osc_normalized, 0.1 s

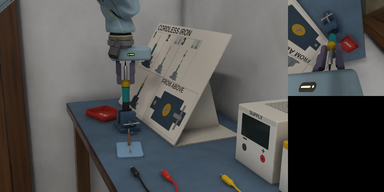R 499 469 139, 0 0 -100, -98 19 0, 22. Camera 258 -509 359, 29 92 -26, 95 -30 0

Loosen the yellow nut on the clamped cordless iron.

[0.003, -0.013, 0.000, 0.001, 0.002, 0.333, 1.00]
